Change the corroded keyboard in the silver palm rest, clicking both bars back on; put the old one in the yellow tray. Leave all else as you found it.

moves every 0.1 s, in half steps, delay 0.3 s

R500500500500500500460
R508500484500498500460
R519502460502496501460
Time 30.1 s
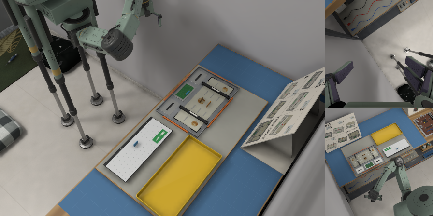C554 R471763564508599489405504469120e449714483

R532504431502492501460
R543504411501488503460e440526445
R547504400501486503460e426514448
R548504398501484503460e430516453
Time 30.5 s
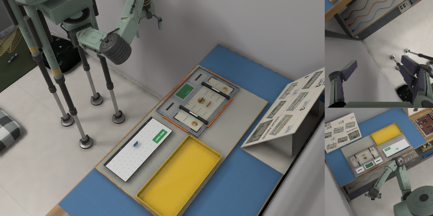C554 R474763559508599490406504467102e447716480

R550506395503482502460e429512459
R548506398502482504460e444514469
R547504397501482503500e449502479
R549506396501480503500e458498485
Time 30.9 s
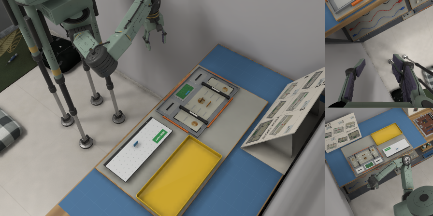C554 R484764538506600492410503457065e434722469

R550504395502480501500e468506487
R548506398503480502500e486522489
R549508396501480503500e493516493
R551508397501480503500e496496500
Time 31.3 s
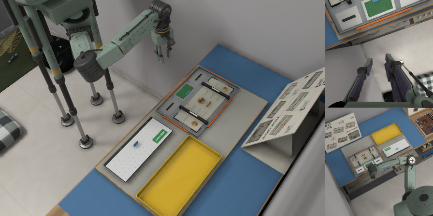C554 R494765517505600495417501445030e423723464

R551506397501480503500e502490504
R551506397502480501500e512502503
R550508399502482501500e524514503
R551508397502484501500e529514507
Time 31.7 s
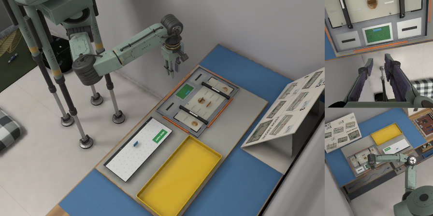C554 R504767495502600498425500434030e421726463

R550510399499486502500e540514511
R550510399499488502500e544512516
R550514404e549510519
R546518409e550510522
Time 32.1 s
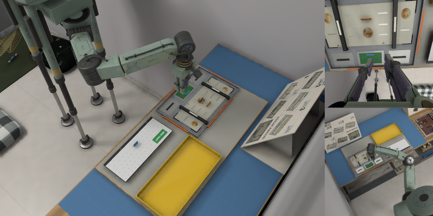C554 R513768476501600500433501426030e425727464

R535524434e539508517
R519526470e517512506
R510520492
R503510502
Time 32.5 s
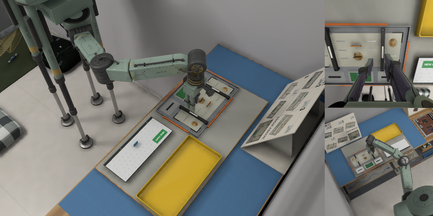C554 R522771456499600501437500422030e436730468

hold
hold
hold
R495512497500498500500
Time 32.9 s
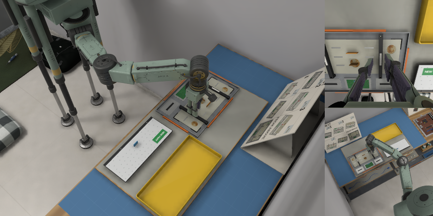C554 R524775452500600500437500422030e438732469

R489524495
R492532495
R498530499
R500524500
R499518502
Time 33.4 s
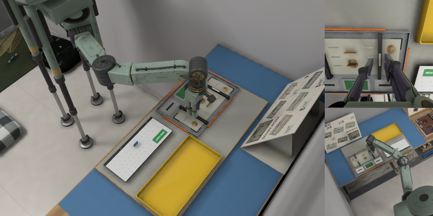C554 R523778451500600500438500422030e436733467

hold
R500504500
hold
hold
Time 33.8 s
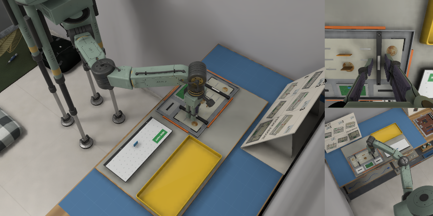C554 R523782451500600500438500422030e435736466

R500504500500500500490
R500504500500500500490
R500504500500500500490
R501504498500500500472
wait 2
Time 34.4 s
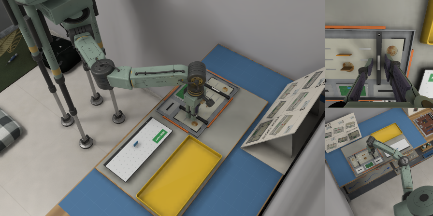C554 R523782451500600500438500422027e435736466

R500502500
hold
R500502500498500496500
R500502500494500491500
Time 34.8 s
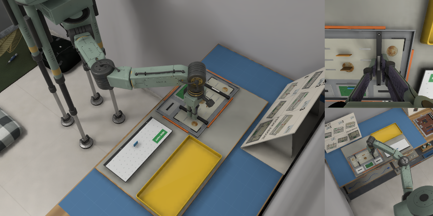C554 R523783451500600500438500422011e435736466

R499500502490500489500e468496487
R499500502488500485500
R499504502491500487500
hold
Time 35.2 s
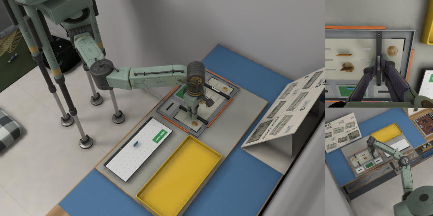C554 R523783451502600499438500422011e434736465

hold
hold
R501490503
R505474508498500499500
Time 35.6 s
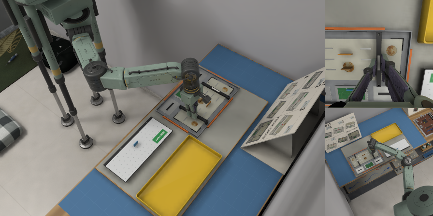C554 R523782451509599493438500422011e428736463

R520460536e520476513
R538462567e540472523
R552476590501500503500e556482531
R555490599502500504500e563490535
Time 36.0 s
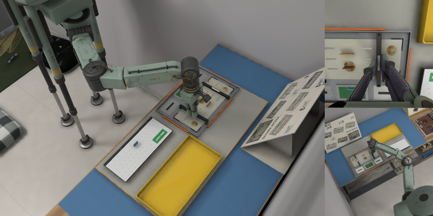C554 R523780452510599493438500422011e428735463

R558498603503500502500e565494539
R558500603e566494542
R556500602502500501500e565498546
R557500600503500502500e568500553
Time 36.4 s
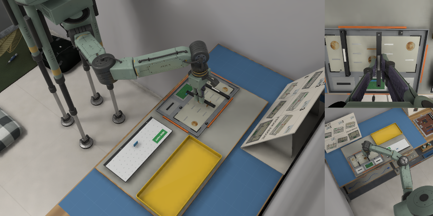C554 R532774468508599493438500422011e439731469

R559500604e568498560
R558502603503500502500
R556500602
R556502602502500501500
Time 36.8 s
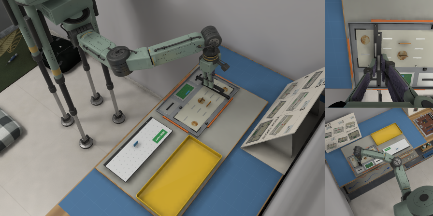C554 R544774490507600495438500422011e452730479

R555512599e562502582
R551526592502500501500
R539544565
R521558537
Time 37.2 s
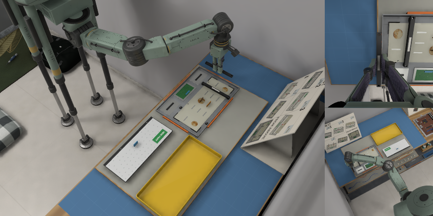C554 R556775511505600497438501422011e467731494

R509552515500500500500
R502530504
R500512500
hold
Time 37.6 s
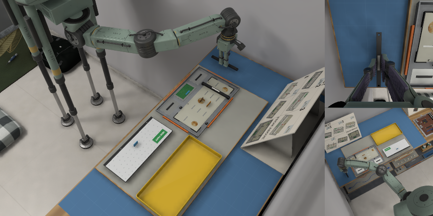C554 R564781525504600497438500422011e475735507

hold
R500500500500500500514
hold
hold
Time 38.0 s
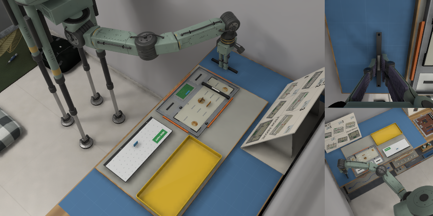C554 R564787526504600497438500422011e475737506

hold
hold
hold
hold
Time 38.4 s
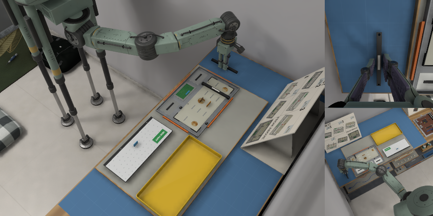C554 R564787526504600498438500422025e475737507

hold
R501488498500500500503
R499472494
R492452479
R483444456e482464479
R473458426502500501500
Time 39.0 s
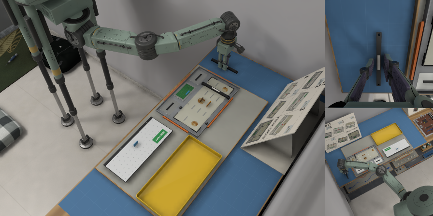C554 R564786526503600497437500422025e475737507

R466478405502498504500
R461492394
R462500395502500504500
R462504395e463500450
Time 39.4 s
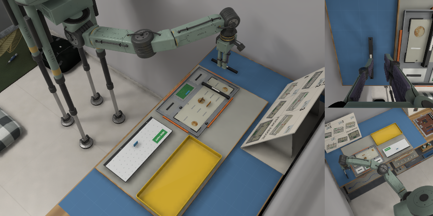C554 R561776518504600498438500422028e472731502

R463510398502500504500e466500457
R472522428
R484534459
R493534481
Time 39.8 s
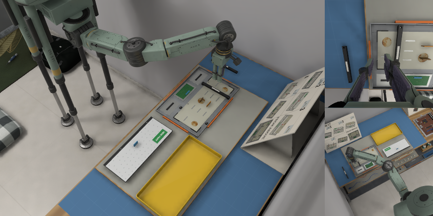C554 R554775498502600499438500422028e464732491

R499524494
R500512500
hold
hold
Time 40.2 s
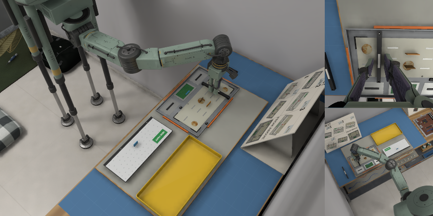C554 R549781485500600500438500421028e460735485

R500504500500500500490
R500504500500500500490
R500504500500500500490
R502504501500500500475
hold
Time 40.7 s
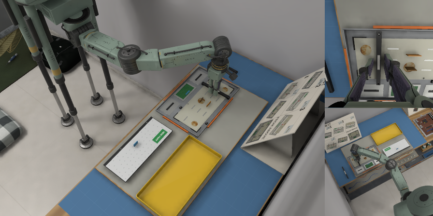C554 R549783485500600500438500421028e460735485

R500502500
hold
hold
R500502500498500499500
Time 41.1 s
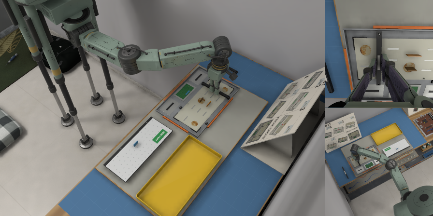C554 R549783485500600500438500421012e460735485

R499500502494500494500
R497500501491500487500
R497500501487500483500
R497504501490500486500
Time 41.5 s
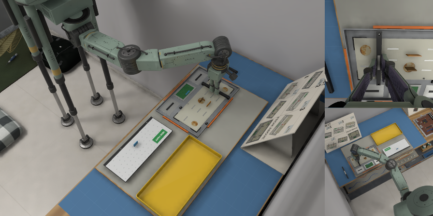C554 R549783485501600500438500421011e460735485

R500506500
hold
hold
R502488501
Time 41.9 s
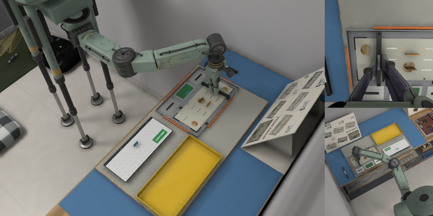C554 R549782485508599494438500422011e454735480

R504472509
R511460538500500500500e517472522
R520462572502500504500
R529476596503500507500
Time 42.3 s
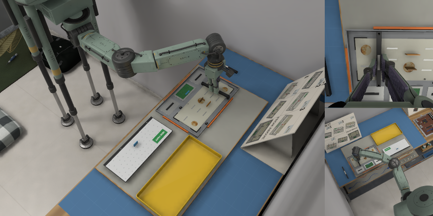C554 R549782485509599493438500422011e454735480

R532492610504500505500
R530512609504500505500e547504556
R528530598504500505500e540510552
R521546568
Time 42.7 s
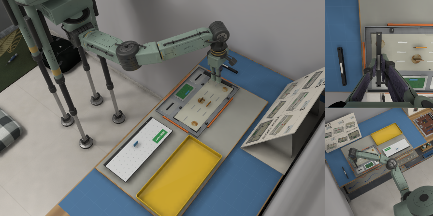C554 R552775497508600494438500422011e460730487

R511556538
R503548514
R501530503
R500512500
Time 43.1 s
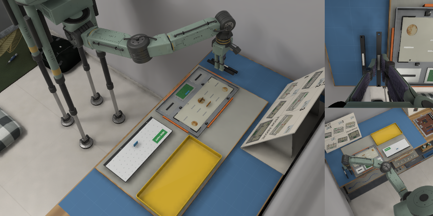C554 R558778516504600496438500422011e469733497

hold
hold
R500500500502500501514
hold
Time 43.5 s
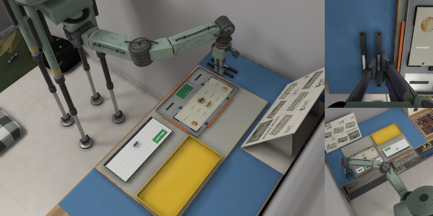C554 R558787519504600496438500422011e470737497

hold
hold
hold
hold
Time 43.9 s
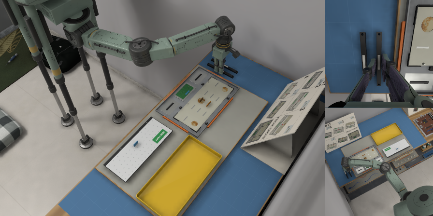C554 R559787519504600497438500422017e470737497

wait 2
R500488500500500500521
R499470497498500499500
R495448482495500492500
R486436463490500486500e465456466
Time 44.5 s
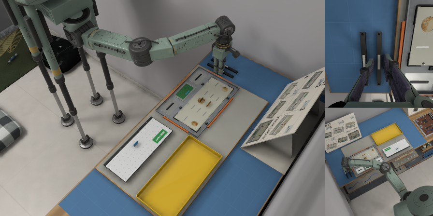C554 R558787519504600497438500422025e470737497

R476446430484500480500
R466468407480500475500
R461488390476500471500
R459496389475500468500e400488415
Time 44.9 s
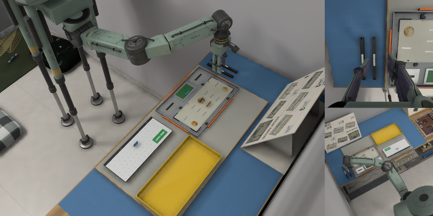C554 R557776514511599492438500422046e466731494

R459498389474500467500e396490425
R461500390475500468500e394494435
R459502389478500472500
R461506397480500475500
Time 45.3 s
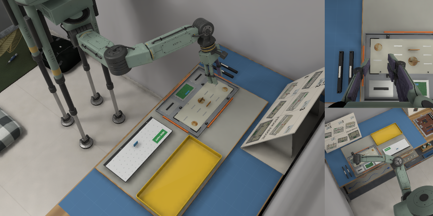C554 R550773494529593477438500422046e448727477

R471518422485500483500
R484532454492500490500
R492532479
R497524493
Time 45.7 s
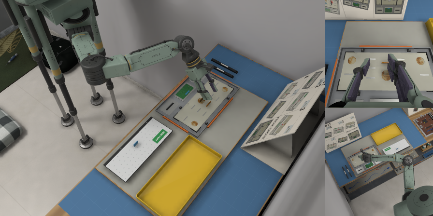C554 R541774470549579462438500421046e427728465

R498512499
hold
R500502500
hold
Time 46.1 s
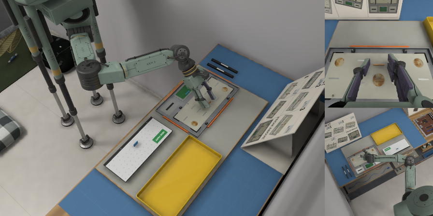C554 R539779465551576460438500421046e422732462

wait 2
R500500500500500500460
R500500500500500500460
R500500500500500500460
R500500500500500500460
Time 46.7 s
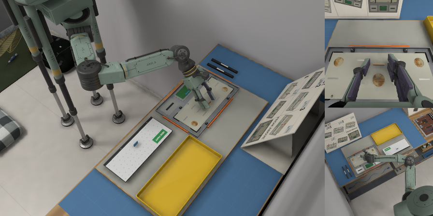C554 R539780466551576460438500422046e422732462

R500500500500500500465
hold
hold
hold
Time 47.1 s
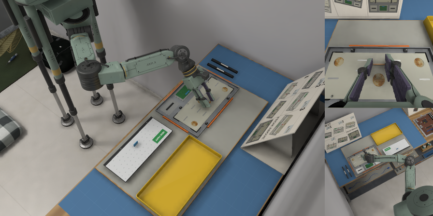C554 R539780466551576460438500422032e422732462

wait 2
R500488500
R503474499e500480504
R514462490
R528460478
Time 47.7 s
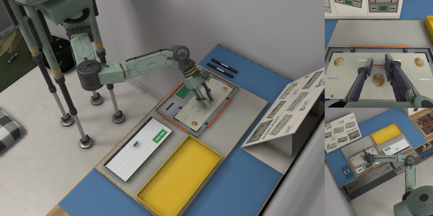C554 R539780466551576460438500421031e422732462

R553472458
R574484443
R584496435
R586500432e572518532
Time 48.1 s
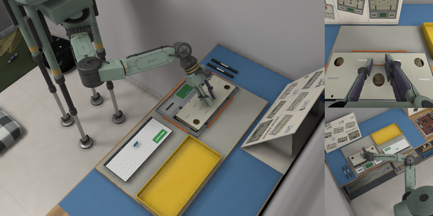C554 R542773463550577460438500422031e424729463

R582508434e573520537
R576518440e571524541
R553534458
R526538478
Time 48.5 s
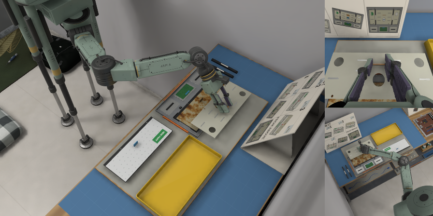C554 R556772452550577461438500421031e438732468

R508534491
R504524498
R502514501
hold
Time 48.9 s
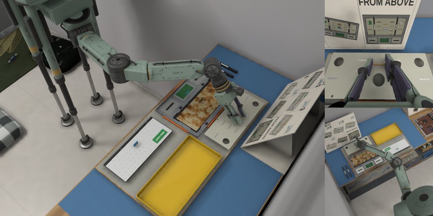C554 R570778441550577461438500422031e449738475

hold
hold
R500500500500500500514
hold
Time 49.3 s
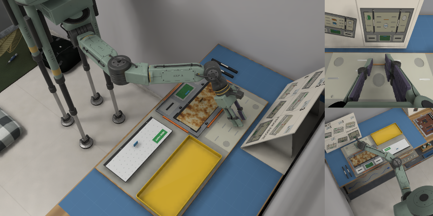C554 R570781441551576460438500422031e449740475

hold
hold
hold
hold
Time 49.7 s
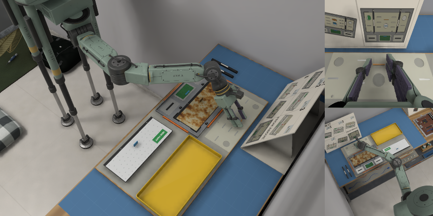C554 R570781441551576460438500421042e449740475

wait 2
R500488500500500500493
R496476502
R483462513
R466462528498500499500
R444470543498500496500e437466465
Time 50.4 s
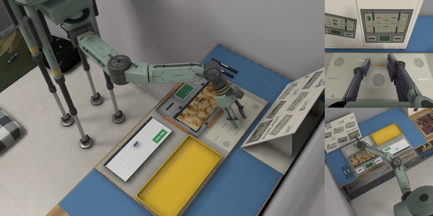C554 R570780441551576460438500422043e449739475

R429486556496500495500
R417496563496500495500
R418502566496500495500
R416502565496500495500e426482474
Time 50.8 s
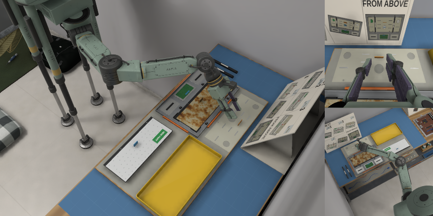C554 R561773448552575459438500422038e442734470

R418500566496500495500e434478481
R421504561498500496500
R431512556499500497500
R452524538
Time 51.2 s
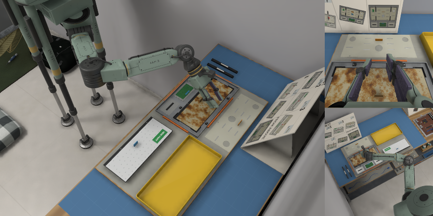C554 R544773462556571456438500422038e425730463

R475532520
R490532508499500502500
R496522502
R500510500
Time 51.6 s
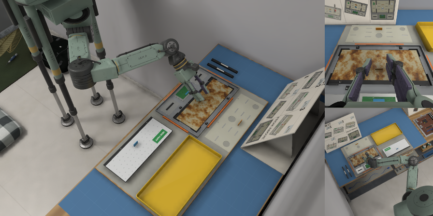C554 R533774471557568455438501421038e415729461

hold
R500502500
R500502500
hold
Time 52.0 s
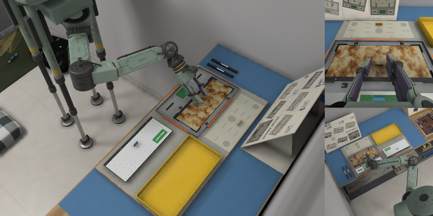C554 R531779472557569455438500421038e415731460

hold
hold
R500500500500500500462
hold
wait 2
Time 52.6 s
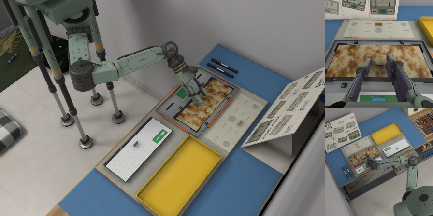C554 R531780472557569455438500421038e415731460

hold
hold
hold
hold
